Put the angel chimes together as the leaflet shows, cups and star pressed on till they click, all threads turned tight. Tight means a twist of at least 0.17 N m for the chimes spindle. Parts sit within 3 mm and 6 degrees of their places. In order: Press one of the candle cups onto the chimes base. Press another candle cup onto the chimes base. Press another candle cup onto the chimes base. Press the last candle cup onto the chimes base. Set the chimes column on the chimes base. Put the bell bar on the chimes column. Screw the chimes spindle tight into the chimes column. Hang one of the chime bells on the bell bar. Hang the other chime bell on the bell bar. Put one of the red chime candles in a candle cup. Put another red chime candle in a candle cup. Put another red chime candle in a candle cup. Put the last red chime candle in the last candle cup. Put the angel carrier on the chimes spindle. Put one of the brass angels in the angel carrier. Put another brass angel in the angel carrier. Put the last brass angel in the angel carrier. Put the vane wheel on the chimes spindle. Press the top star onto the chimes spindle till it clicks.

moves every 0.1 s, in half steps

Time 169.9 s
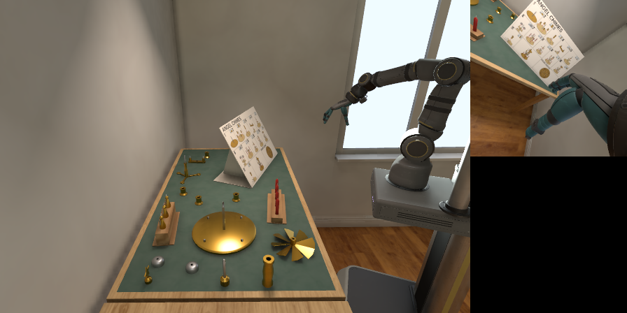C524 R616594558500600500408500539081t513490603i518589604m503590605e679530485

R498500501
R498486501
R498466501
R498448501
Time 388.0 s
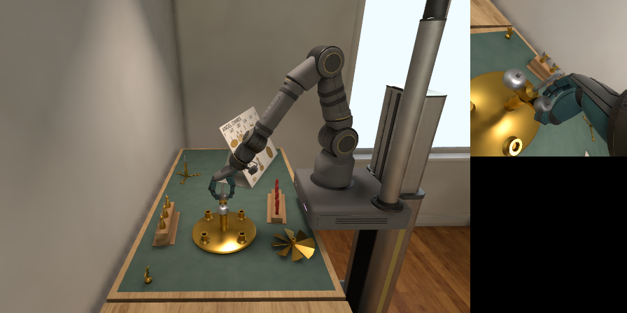C524 R487623447501600500400501499034t512515605i520561606m505562606e565518463

Rt500497500i500503500m500503500
Rt500496500i500505500m500504500
hold
Rt501499500
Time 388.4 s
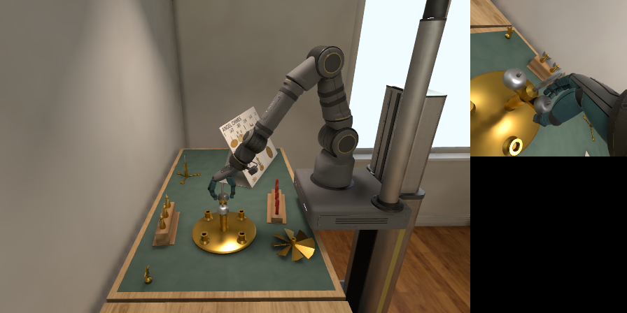C524 R487623447501600499400501499042t512511605i520566606m505567606e565518463

R498488501
R500470503
R503452516
R512444537
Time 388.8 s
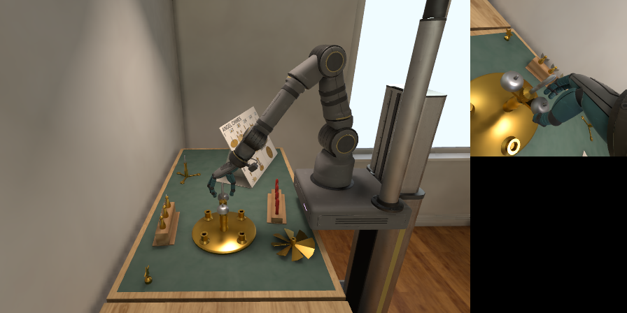C524 R487619447501600499400501499043t513511605i520567606m505567606e568517465

R519452554
R522474562
R518492550
R510502531500500500500
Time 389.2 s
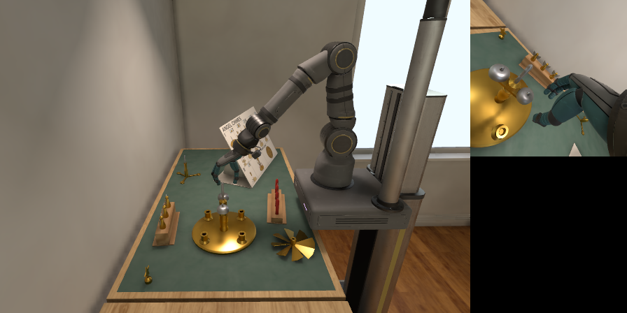C524 R491613456501600499400501499043t513511605i520567606m505567606e576516467

hold
hold
hold
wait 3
R500502500
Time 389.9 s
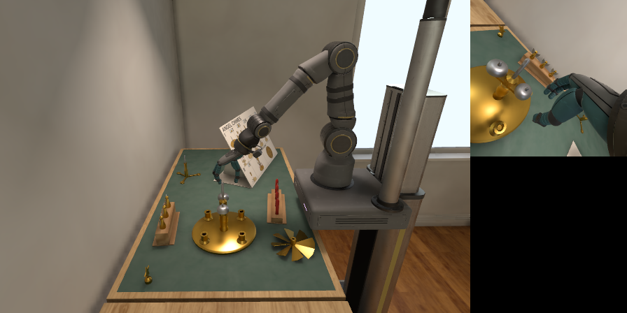C524 R491614457501600499400501499043t513511605i520567606m505567606e576516467

hold
hold
hold
hold
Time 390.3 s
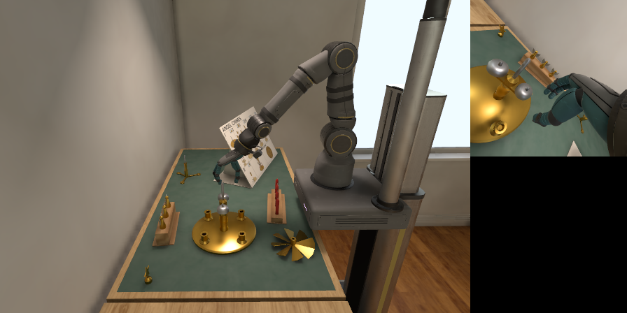C524 R491614457501600499400501499043t513511605i520567606m505567606e576516467

B496501500
B486504500
R501498502 B472508500
B457511500
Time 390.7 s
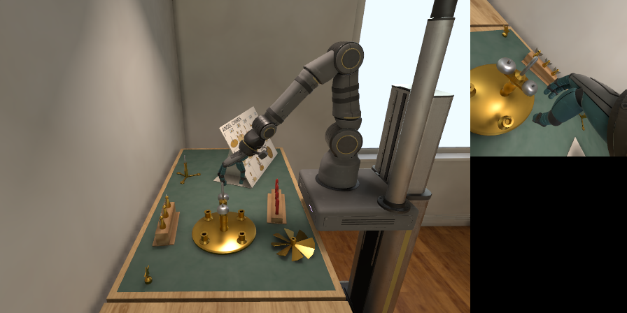C524 R498614455501600499400501499043t513511605i520567606m505567606e581516466

B446514500
B440516500
B439517500
B443515500
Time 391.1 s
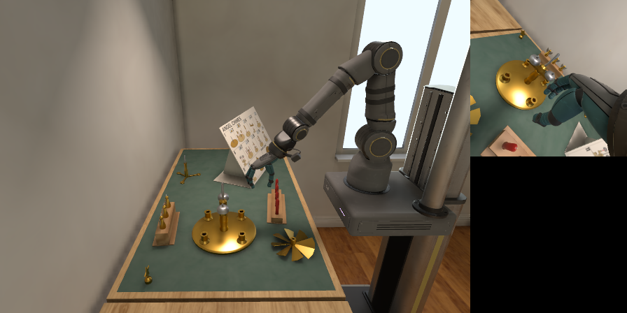C524 R522614449501600499400501499043t513511605i520567606m505567606e604516460

B450513501
B462510501
B477506500
hold
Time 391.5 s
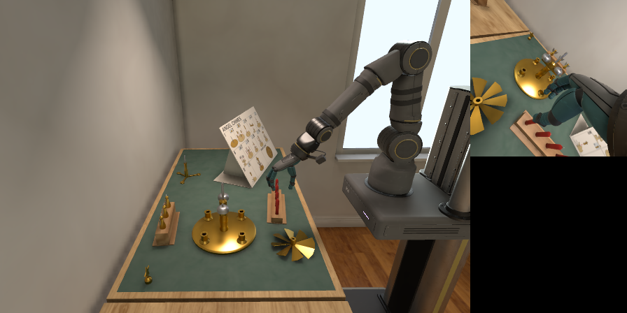C524 R536614445500600499400500499043t513511605i520567606m505567606e620516455

hold
hold
hold
hold
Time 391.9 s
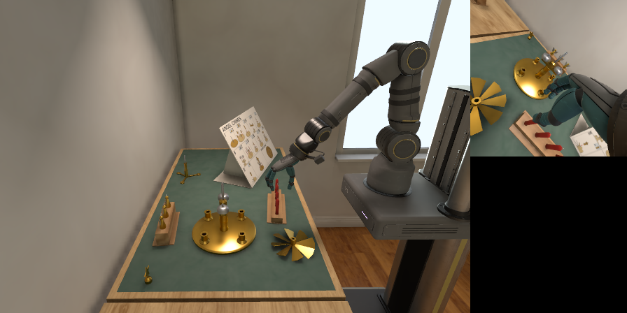C524 R535614446501600499400501499043t513511605i520567606m505567606e620516455

hold
hold
R501502520500498500500t500505500i500495500m500495500
R503506539t500506500m500494500
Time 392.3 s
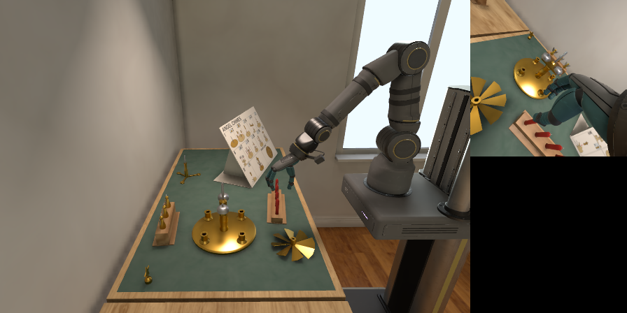C524 R535614447501600499400501499038t513514605i520564606m505565606e620516455

R506508557500496500500i500494500m500494500
R504508564500496500500t500505500i500494500m500494500
R503508567500494500500t500502499i500498499m500498499
R503508567t500507499i500496499m500497499
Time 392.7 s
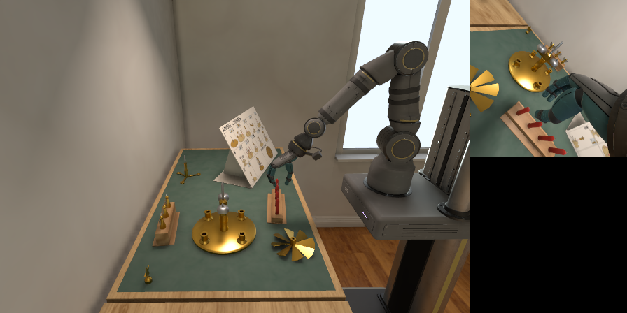C524 R536616457501600500400501497027t513519604i520559605m505559605e620516457

R506508573498494501500t500500499i500499500m500499500
R508512595501492502500t500503500i500498500m500498500
R510514619501490502500t500506499i499496500m500496499
R510516632501490502500t500508498i499495499m500495498
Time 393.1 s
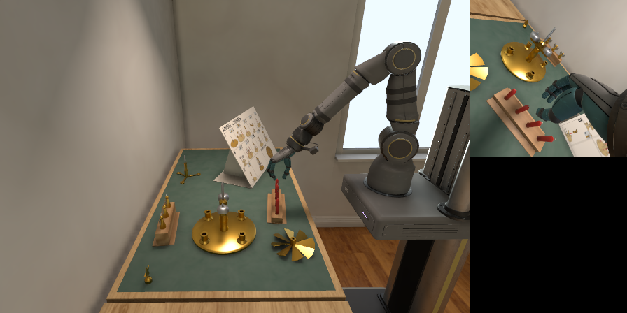C524 R538617472500600499400500493019t513524604i520555605m505555604e618516460

R510520629501490502500t500499500i500502500m500501500
R509526612501490502500m500503501
R508534589
R506540557502494499500
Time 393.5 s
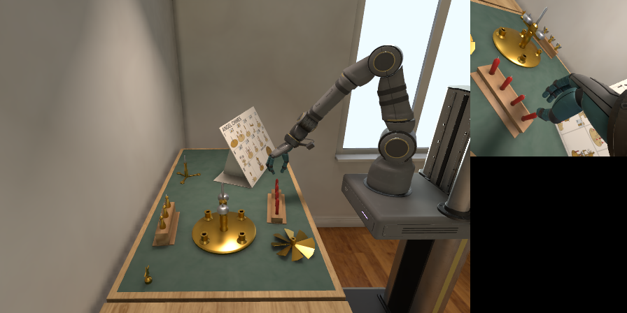C524 R539622490500600500401500488023t513522604i520558605m505557605e611518466

R503540532502496499500
R499528511
hold
R500504500
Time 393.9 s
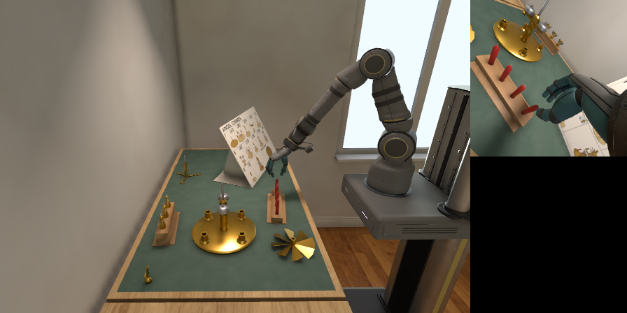C524 R539626493500600500401500487023t513522604i520558605m505557605e607520470

hold
hold
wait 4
R500518500
R500534500
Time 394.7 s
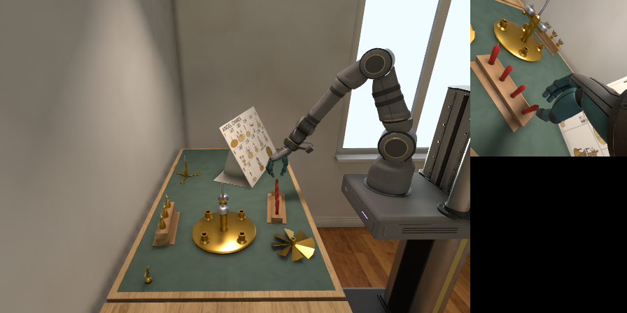C524 R540627493500600500401500487023t513522604i520558605m505557605e607520470

R500548500
R500550500t500501500i500498500m500498500
R500542500t500504500i500496500m500496500
R500532500m500496500
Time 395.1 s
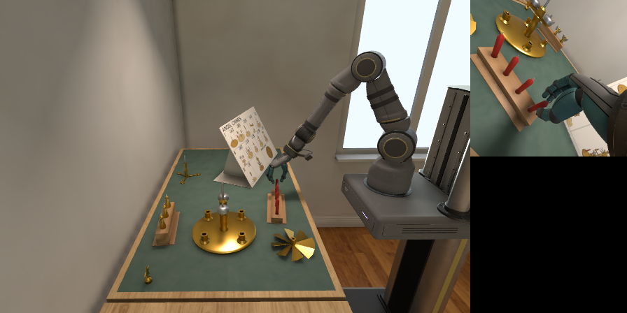C524 R540635492500600500401500487020t513523604i520556605m505556605e602523474

R498518501i500496500m500495500
Rt500503500i500496500m500495500
Ri500496500m500495500
R500500500t500503500i500496500m500495500
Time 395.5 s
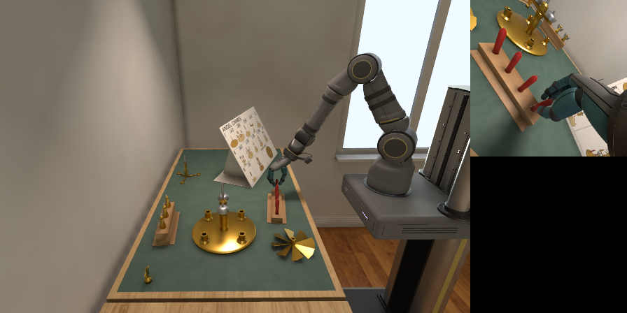C524 R540637493500600500401500486011t513527604i520551605m505550605e601524476

Ri500496500m500495500
Rt500503500i500495500m500495500
Rt500498500i500495500m500501500
Ri500495500m500501499
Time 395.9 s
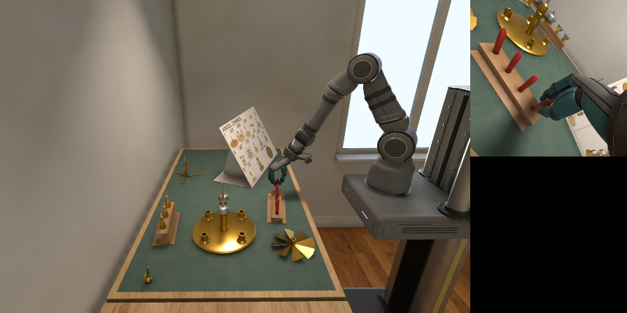C524 R540637492500600500401500487007t513527604i520547606m505546606e601524475

Rt500503500i500499500m500497499
R500490500t500509498i499499499m500495499
R500472500
R493444498i499498499m500496498
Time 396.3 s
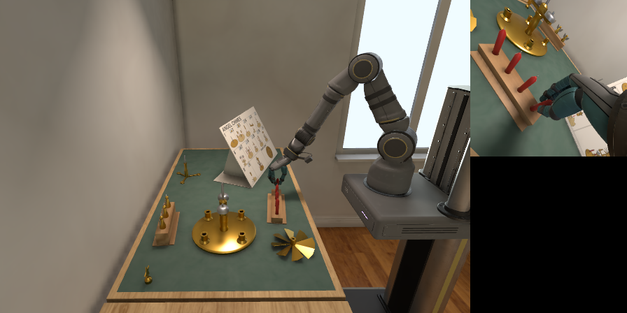C524 R540636492500600500401500487005t513528604i520546605m505546606e602524475

R486420493500498500500t500508498m500495498
R461416478500496500500
R430432459500494500500
R398456442i499497498m499495497
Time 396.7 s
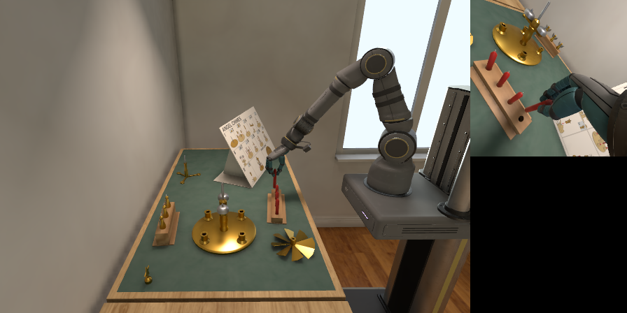C524 R535623490500600500401500485005t513528604i520546606m506546606e607520469

R380476433500494500500m499494497
R374484428498494501500
R372486426498494501500t500509497i500496499
R374486425498496501500t501510497
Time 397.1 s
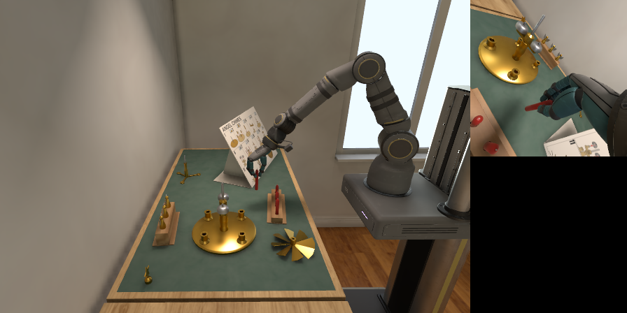C524 R515620478500600500402500481005t513528604i520546605m505546606e598524466

R374488425500496500500m499494497
R375488427500494500500t500510497
R374488428
R378488430498494501500
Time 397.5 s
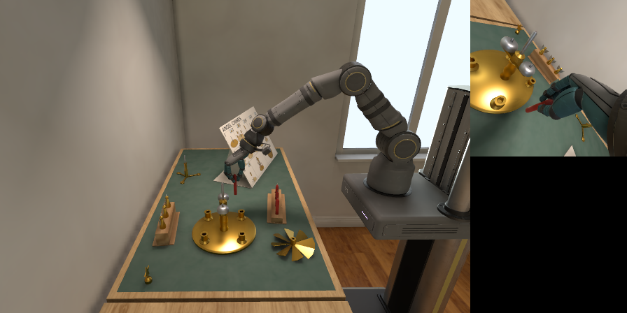C524 R495618466501600500402501478004t514529604i520546605m505545606e585532460

R385490432
R398496442500496503500
R414508452500496503500
R438522465
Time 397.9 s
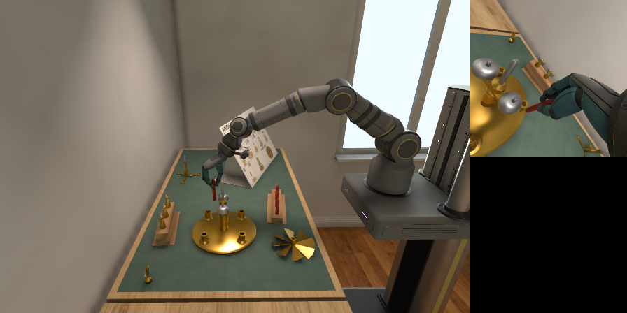C524 R477617456501600500403501476004t514529604i520546605m504545606e574544454

R464532481
R485530491498498501500
R496520498
hold
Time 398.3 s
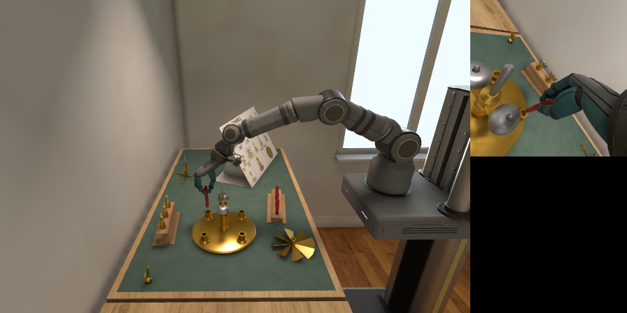C524 R472622453500600500403500474004t514529604i520546605m504545606e571550454

hold
Rt499509497m500493496
hold
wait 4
R500504503504500499500
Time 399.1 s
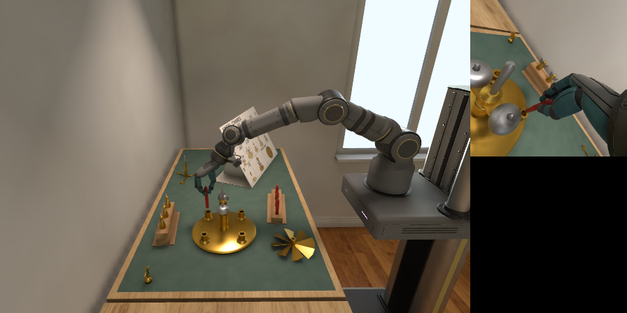C524 R472622453500600500403500474004t514529604i520546605m505545605e571550454

R500510503507500499500
R501518502
R501520502
R501522502501500502500
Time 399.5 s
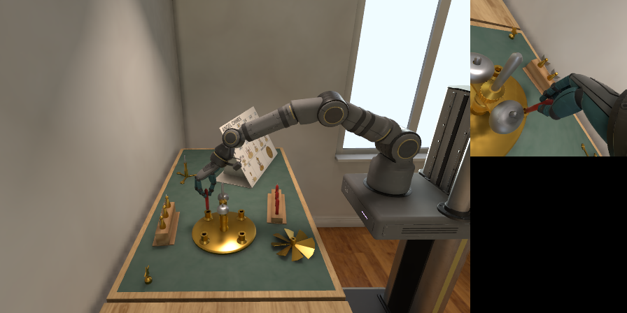C524 R472625453500600503403501474004t514529604i520546605m505545605e570551453

R501520502
R500518500
R501514502
R501510502
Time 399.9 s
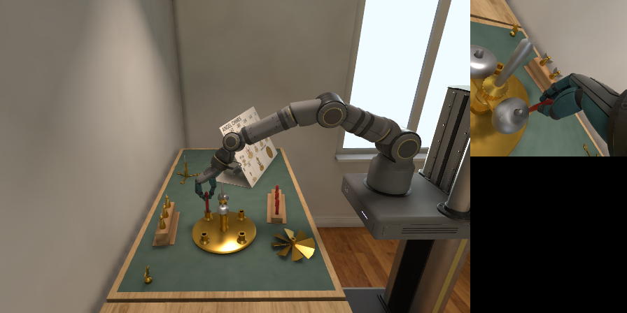C524 R472628453500600503403500474004t514529604i520546605m505545605e570552453

hold
hold
hold
R500508500
R500514500t499507498i499498499m500495497
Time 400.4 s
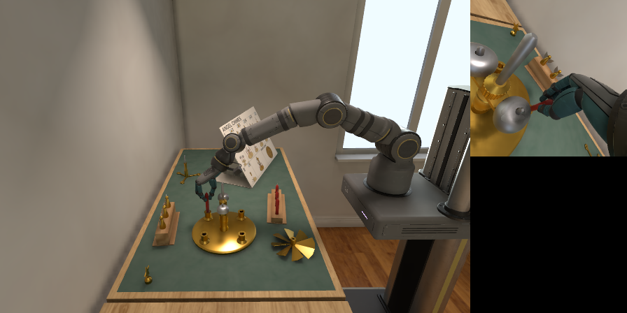C524 R473629453500600503403501474004t514529604i520546605m505545605e570552453

R500518500t500502499i500499499m500498499
R500516503t500499500i500501500m500501500
Rt500499500i500501500m500501500
Rt500499500i500502500m500502500
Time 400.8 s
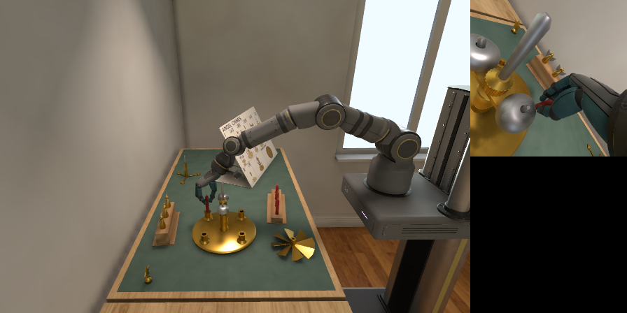C524 R472632454500600503403500474007t513527604i520547605m505547606e569554454

R500500500t500498500i500503500m500502500
Rt500494500i500508500m500507500
Rt500494500i500508500m500509500
Rt500497500
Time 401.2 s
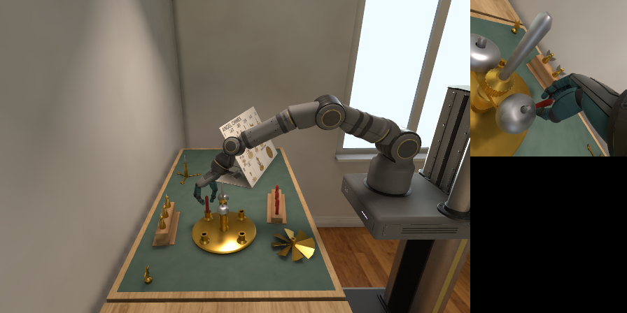C524 R472632453500600503403500474020t513522604i520554605m505555605e569554454

R501490502
R501472502t499500500m501501500
R505446503t499499500i500502500m501501500
R512420505500498500500e524458491
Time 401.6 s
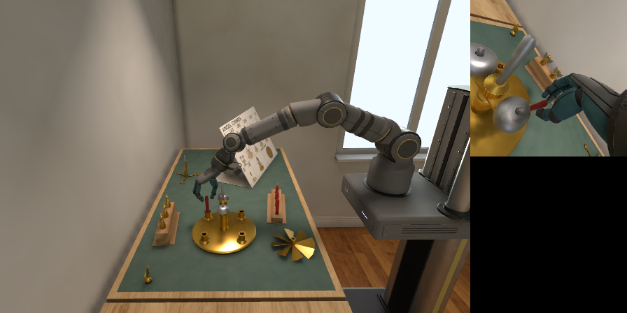C524 R473627454500600503403500474023t513522604i520557605m505557605e570552453

R535416515500496500500e539434497
R574436527499494498500
R610464539499494498500
R632488547497492500500
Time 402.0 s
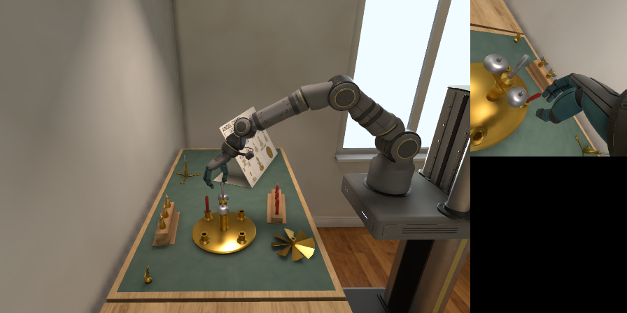C524 R484617458500600502404500472024t513521604i520558605m506557605e578539455

R640498548499492498500
R640504548499492498500
R642506547499492498500
R642508544499492498500
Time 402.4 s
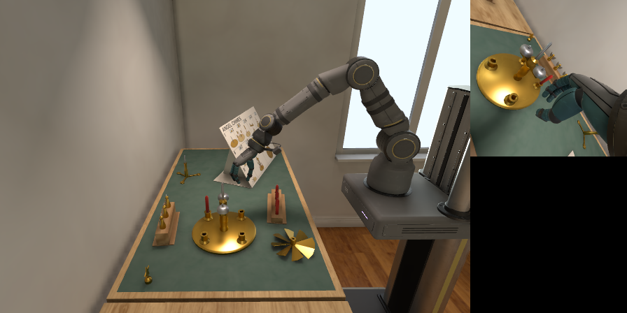C524 R507617466499600501405500467024t513521604i520558605m506557605e592526462

R641510540499492498500
R637512528497492497500
R622518514497492497500
R600528496
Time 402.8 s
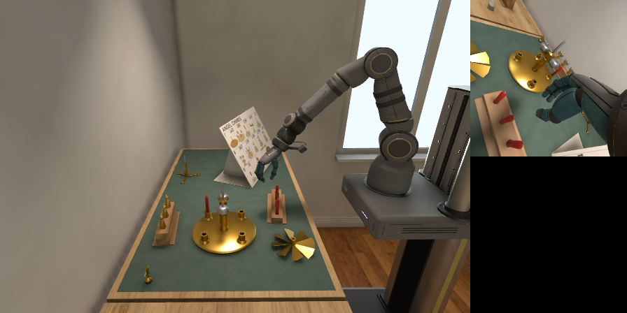C524 R529619470499600500407500463024t513521604i520558605m506557605e606520465

R572538487499494498500
R542544489
R521540494
hold
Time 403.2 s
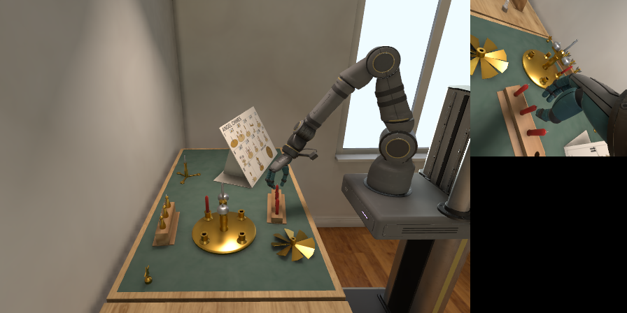C524 R536626468500600500408500461024t513521604i520558605m506557605e608519466

R502512499
hold
hold
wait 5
R498516501
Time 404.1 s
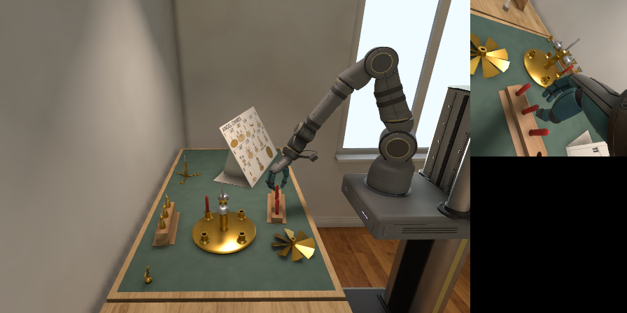C524 R537627468500600500408500461024t513521604i520558605m506557605e607519466

R498534501
R498548501e463518515
R500550503t500503500i500499500m500497500
R501542502t500505500i500496500m500494500
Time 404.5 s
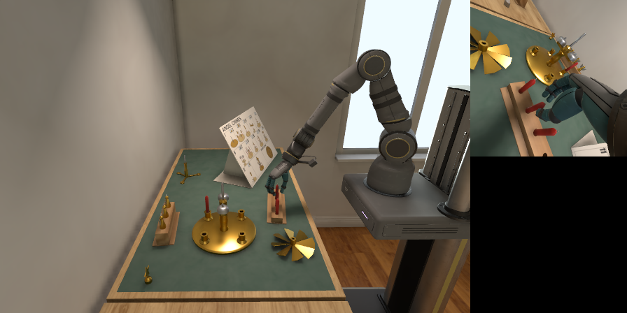C524 R536633468500600500408500461023t513522604i520557605m506557605e602522468

R500532500t500505500
R498518501t500504500i499496500m500494499
Rt500504500i499496500m500494499
R498502501t500504500i500496500m500495500
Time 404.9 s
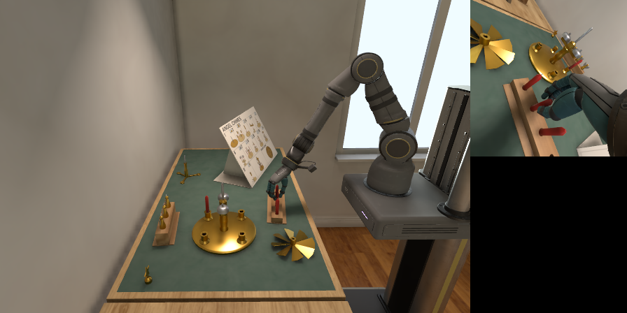C524 R536637468500600500408500461011t513527604i520553605m506549605e599524470

Rt500504500i500496500m500496500
Rt500499500i500496500m500501500
Ri500496501
Ri500496500
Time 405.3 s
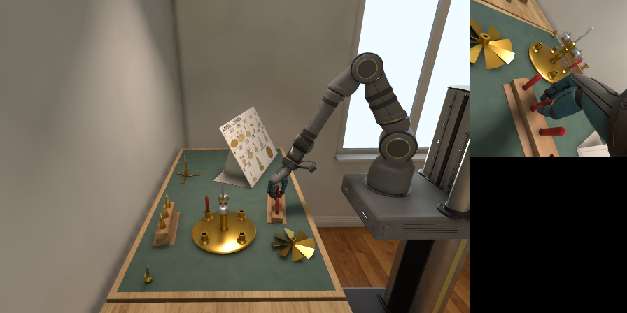C524 R536637468500600500408500461009t513527605i520548606m506548605e599524470

Ri500494500
R500490500t500504499i500498499m500498500
R500472500t501508498i499498498m499497499
R500444500t501507498
